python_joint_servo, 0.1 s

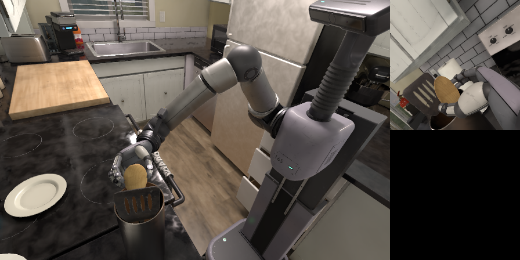R joints 142 -4 -19 104 -54 78 130, 586 -93 261, 19 98 -1, 98 -19 1, 42, tips 12 12 105, 20 67 105, 5 67 105, -8 37 47. Torso joints 821. Camera 661 198 599, -49 -64 -59, -83 56 8
arm.servo_j([2.479, -0.078, -0.338, 1.824, -0.945, 1.358, 2.273])
arm.gripper.move(0.042)
arm.move_thumb(0.012, 0.012, 0.105)
arm.move_index(0.020, 0.067, 0.105)
arm.move_middle(0.005, 0.067, 0.105)
arm.move_ring(-0.008, 0.037, 0.047)
torso.move(0.821)

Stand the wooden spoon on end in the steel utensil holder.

arm.servo_j([2.462, -0.073, -0.336, 1.818, -0.942, 1.362, 2.262])
arm.gripper.move(0.028)
arm.move_thumb(0.014, 0.031, 0.101)
arm.move_index(0.019, 0.057, 0.104)
arm.move_middle(0.005, 0.057, 0.103)
